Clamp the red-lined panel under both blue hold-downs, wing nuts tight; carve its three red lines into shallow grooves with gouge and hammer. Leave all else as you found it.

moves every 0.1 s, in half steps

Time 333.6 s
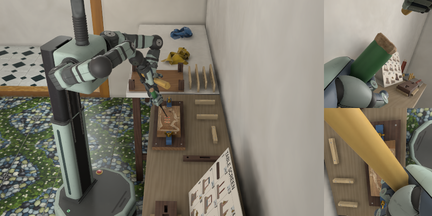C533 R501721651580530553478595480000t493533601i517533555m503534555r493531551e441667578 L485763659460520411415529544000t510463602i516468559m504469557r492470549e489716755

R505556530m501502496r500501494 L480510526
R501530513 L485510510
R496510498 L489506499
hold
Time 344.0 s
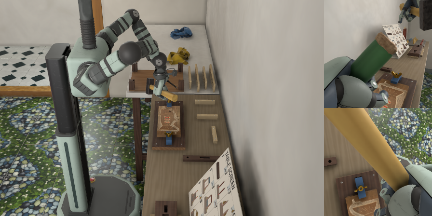C533 R508732623558579520432560458000t493533602i517533555m505533555r492530550e468652579 L494757702457563435429521567000t510463602i516468559m504469557r492470549e454684774

R499534397485528532500e500500500 L518540551528536480500
R499538399487528533500e508508503 L515546550527536479500
R500542401488528532500e515512508 L515552550527536479500
R500548404491528532500e523520511 L517556552527534476500
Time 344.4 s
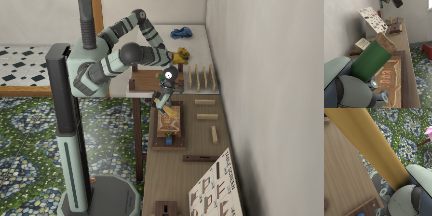C533 R508742600541591500413539470000t493533602i517533555m505533555r492530550e469653579 L498769715454580462453514587000t510463602i516468559m504469557r492470549e464681767

R500554406493528531500e532534509 L515554550523534474500
R500560409494526529500e539550505 L514550552521536473500
R498566413497524530500e544564507 L513538553520536471500
R499572418498522528500e543572512 L513526553517534471500
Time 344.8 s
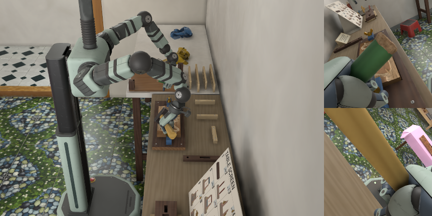C533 R509757581519598490402517487000t493533602i517533555m505533555r492530550e477663580 L502779727465593486480507598000t510463602i516468559m504469557r492470549e473682759

R499578423500522524500e543582515 L511518549516532473500
R500582431500520521500e540592521 L509518543513530475500
R499588439500516518500e538608525 L508532536509524484500
R500592452499514517500e532616527 L507548529506516495500
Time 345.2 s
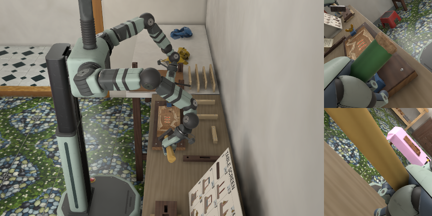C533 R509776566502599486400502501000t494533602i517533555m505533555r492530550e486683585 L505785737477597500501500600000t510463602i516468559m504469557r492470549e476683754

R499590472497510511500 L505556514504508504500
R498582489494504505500 L502554506501502510500
R496568498493500501500 L499546501501500510500
R496554501494500500500 L496536501
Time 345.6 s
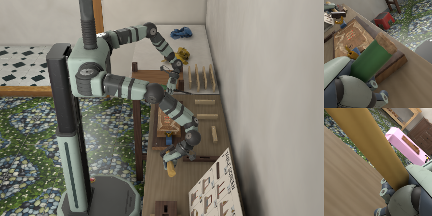C533 R509794563497598480400498504000t494533602i517533555m505533555r492530550e490705592 L506797738471596501503500600000t510463602i516468559m504469557r492470549e479696753

R496538501 L496524498
R494524500 L497518497
R497510500 L499508499500500500500
R497500500504500496500
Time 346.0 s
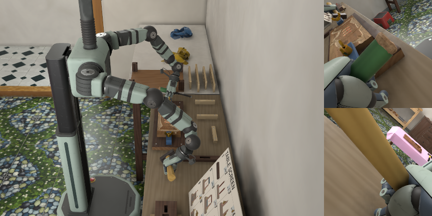C533 R509800563497598478400498504000t494533602i517533555m505533555r492530550e489712594 L506801738471596501503500600000t510463602i516468559m504469557r492470549e480701753

hold
hold
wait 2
R496494501
L496496498
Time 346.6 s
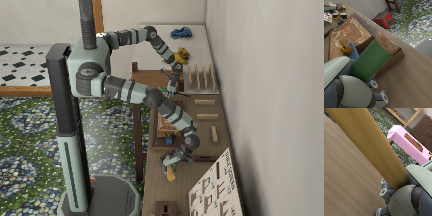C533 R509800564499598479400500504000t494533602i517533555m505533555r492530550e489711593 L506800738471596501503500600000t510463602i516468559m504469557r492470549e480701753

hold
R496496501
hold
L497498500
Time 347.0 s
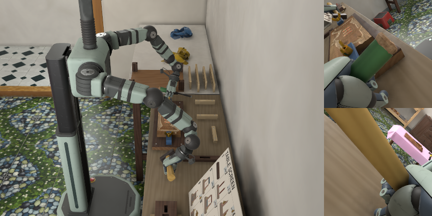C533 R509800564499598479400500504000t494533602i517533555m505533555r492530550e489711593 L506800738471596501503500600000t510463602i516468559m504469557r492470549e480701753

R494498500501500499500t500501500i500501499m500500499r500501500 L497498500500500497500t502516502i500501520m500499523r500501526
R494500500504500499500t501500500i500500499m500500499r500500499 L494498500499500490500i501482543m499479549r498479552
Rt500499500i500501500m500501500r500500499 L494498500499500487500t503502499i501472543m499475544r497474548
Ri500501500r500501499 L494500500499500490500t503483494i501479523m499479522r498476525
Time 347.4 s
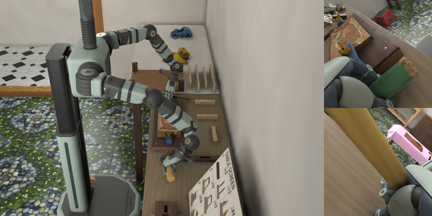C533 R509800564499598479400500504000t494531602i517533556m505533556r492529552e489712592 L506801738477597501503500600010t513473603i518449603m504451603r490452600e479699753

R496498501504498499500t499499500 L497500500499500490500t504472488i499502502m500498502r500494504
Rt501499500i500500502m500501502r500501501 L497498500499500493500t502482493i499517494m500505498r500502500
R497498500504500499500t508494502i500500527m499503527r499501526 Lt501493497i500516493m500506498
Rt515491502i501515543m499514542r498517544 Lt500498500i500516493m500505499
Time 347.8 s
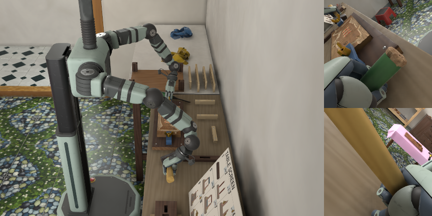C533 R509800564499598481400500504000t498527603i517530574m504532573r492527569e489711592 L506801738481598500503500600000t514458599i518452603m504454602r490451601e479698754

Rt513493501i501527539m499528540r498534544 Lt500501501i500508497m500502500
Rt508497501i501519518m500518519r498529523 Lt499504503i499504499m500500501
Ri500507504m500505503r499522508 Lt499506503i499503499r500499501
R494496500t503501500m500496497r500496498 Lt499507503i500501500m500499501
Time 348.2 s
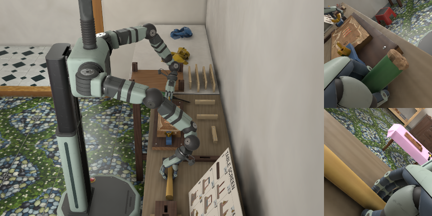C533 R509800564499598482400500504021t509520605i518554603m504553601r489561603e489711592 L506801738480598500503500600000t512465602i517454602m504454603r490450602e479698754

Rt502491499i499516502m499511501r500503498 Lt500501500
Rt504487499i499525502m499519503r500506499 L497498497t501495498i500499501m500500499r500501499
Ri500518502m499520504r500510501 Lt501495498i500499500m500500499r500500499
Rt501496500i500505500m500509502r500507501 Li500499500m500499500
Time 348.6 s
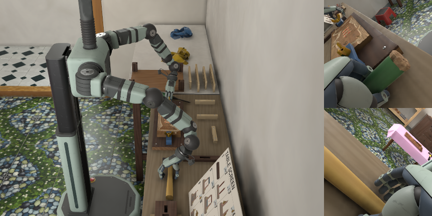C533 R509800564500598482400500504052t513509604i517575605m503572605r490566602e489711591 L506801738480598500503500600000t513464602i517452603m504454603r490450601e479698754

Ri500497500m500500501 Lt501499499i500499499r500498500
Ri500496500m500497500r500502500 Lt500500499i500498500m500498500r500498500
Ri500497500m500497500 Lt500505500i500494500m500494500r500495500
Ri500497500r500501500 Lt500515502i500487501m500489501r500491501
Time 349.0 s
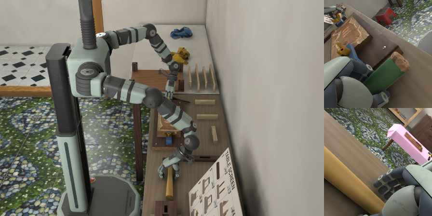C533 R509800564500598482400500504048t512509604i517571605m503569605r490568602e489711591 L506801738480598500503500600006t513467601i518447603m504450603r490446601e479698754

Lt500523503i500481502m500486502r500490501
Ri500498500 Lt500524502i500486502m500488502r500491501
Lt500515501i500495501m500490501r500494500
L497498500t500503500i500501500m500496500
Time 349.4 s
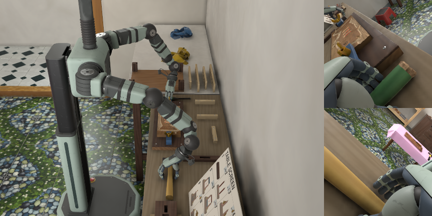C533 R509800564500598482400500504047t512509604i517569605m503569605r490569602e489711591 L506801738480598500503500600044t512491604i518432605m504436605r490436602e479698754

Lt500496500i500503500
Li500503500
hold
hold
Lm500499501
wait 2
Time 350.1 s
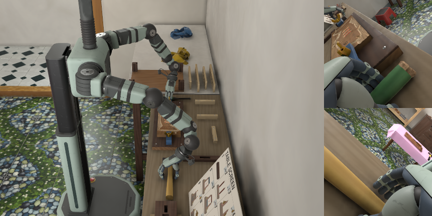C533 R509800564500598482400500504047t512509604i517569605m503569605r490569602e489711591 L506801738480598500503500600038t513486604i518435605m503435606r490435602e479698754

R497484500 L499484499
R497466500 L497470500
R496446498 L497452500
R496434498 L496440501m500501499
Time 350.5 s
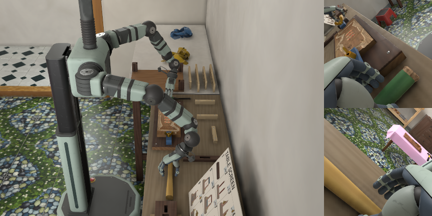C533 R509794564500598482400500504047t512509604i517569605m503569605r490569602e489704590 L506795738481598500503500600039t513486604i518435605m503435606r490435602e479693754

R497428500 L496434501
R496432498 L497438500
R496446498 L499452501
R496464498 L497468500
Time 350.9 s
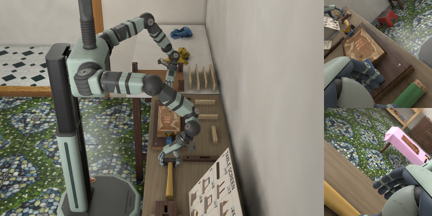C533 R509780564500598482400501504047t512509604i517569605m503569605r490569602e489692588 L506783739481598500503500600038t513486604i518435605m504436605r490435602e476682754

R497482500 L497484500
L499494499
hold
hold
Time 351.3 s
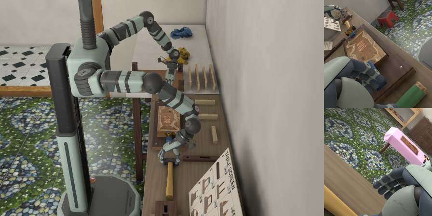C533 R509777564500598482400500504047t512509604i517569605m503569605r490569602e489691588 L506781739480598500503500600038t513486604i518435605m504436605r490435602e476680754

hold
Lt500502501i500496501m500503499r500501500
Lt500510501i498488501m500516490r500510496
Lt500518500i496481499m501523476r501527480
Lt500520498i496483498m502522465r502529463
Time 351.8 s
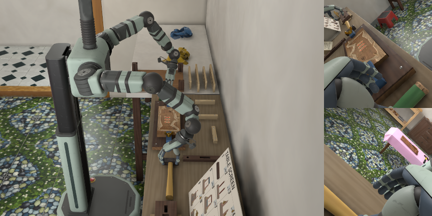C533 R509777564500598482400500504047t512509604i517569605m503569605r490569602e489691588 L506781739480598500503500600045t512496605i516423606m503452593r490449595e476680754

Lt500515498i497488498m502511470r501517461
Lr500505476
Lm500501493r501500491
Li500499500r501500497
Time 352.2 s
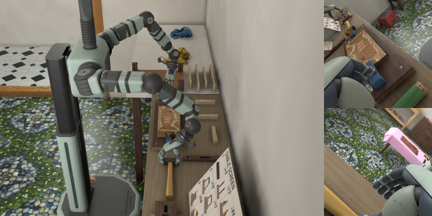C533 R509778564500598482400500504047t512509604i517569605m503569605r490569602e489691588 L506781739480598500503500600060t512510603i513412604m505463563r491467558e476680754

hold
hold
Rt500498501i500503501m500496499r500499500
Rt500492501i498510501m500485491r500487496
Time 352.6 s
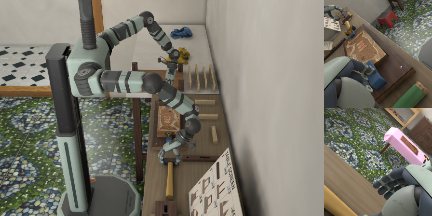C533 R509778564500598482400500504048t512508605i517571606m503566604r490568602e489691588 L506781739480598500503500600061t512511603i513411604m505464562r492466556e476680754

Rt500485500i496514500m501474477r501473483
Rt500484498i496516498m502474467r502468464
Rt500488498m502484469r502479463
Rm501494481
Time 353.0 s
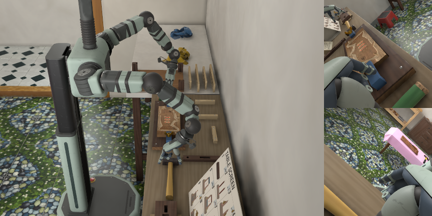C533 R509778564500598482400500504059t512491604i513588604m505537567r491533564e489691588 L506781739480598500503500600061t512511603i513411604m505464562r492466556e476680754

hold
Rm500500497r500500495
Rt501502501i500499501r500501496 Lt500498501i500502501
R497498503500494500500t501505501i500495501 L498496494500494497500t500495501i500505501
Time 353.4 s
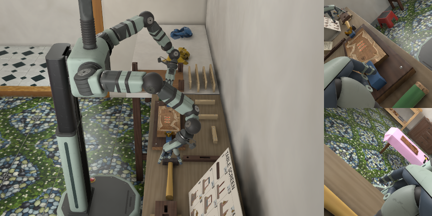C533 R509778564500598482400500504059t513490603i513588604m505537562r492534556e489691588 L506781739481598500503500600059t512510603i513412604m505464562r492466556e476680754

R497496508500486500500t500508501i499492501 L499494487502488496500t500492501i500508501
R496496514501476501500t500510501i500491501 L500492482502480496500t500490501i499509501
R495496518501466501500t500510500i500490500 L500490476502472496500t500490500i499508499
R494494524501456501500t500507500i500490500 L502488469503464495500t500493500i500505498
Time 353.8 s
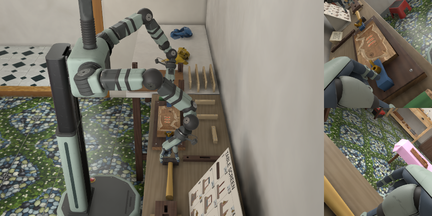C533 R509777567503598482402499482041t513502606i513575605m505537562r492534556e488687590 L507780734484599498485499599040t512498606i512426607m505464562r492466556e474676755

R496492528501448501500t500504499i500490500 L504486462505458493500t500496499
R497492530503444503500t500503498i500490500 L504484456505452490500t500497498i500503499
R497492532503440503500t500507499i500489500 L504484451505448490500t500493499i500506500
R497494532503440503500t500509500i500489500 L506482449505446490500t500491500i500509501e481472503
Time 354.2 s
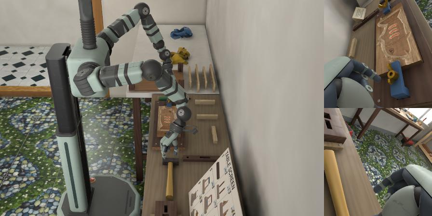C533 R509775574507599486418498442028t513509604i513562605m505537562r492534556e488679595 L508777725491600498450498587031t513491604i512431605m505464562r492466556e470668755

R497494532503440503500t500510500i500495500 L506482452505446490500t500490500i500511500
R495492531503438503500t500511500i500496500 L505484455505450490500t500489500i500511500
R498492531503440503500t500501500i500497500 L504488459505456490500t500491500i500505500
R498492531503440503500t501510498i502486496m500500498r500500498 L502498466503464492500t500497500i500504500
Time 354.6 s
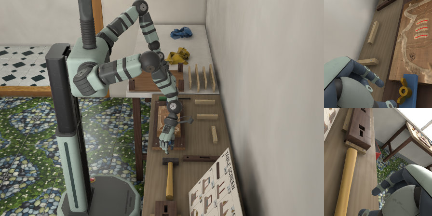C533 R509774581510599491447497415017t513518604i513557605m505536562r492534556e486672601 L509774717498600499425499566015t513481604i513442606m505464562r492466556e468664753

R498492531501440501500t500501500i500499500m500500501r500500499 L501510475503474495500t500497500i500502500
R498494531501440501500t499504500m500500501r500500501 L499524487501486499500t500496499i501508498r500500499
R498494531503440503500t500507499i500497499m500501500r499500500 L500528497t500499500i500501500
R498492534503438503500t499500500i499503500m500501500r500500501 L500518500
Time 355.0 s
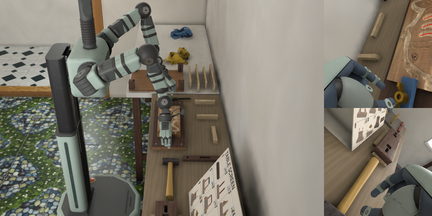C533 R509773589511599497497498400007t513524604i513552604m505537562r491534555e483666606 L510779714500600500417500556010t513478604i513446605m505464562r492466555e472667751

R497492532503440503500t500499501m499500500
R498492531503440503500i499505501m500499500
R498492531503438503500 Li500499500
R498496531501440501500
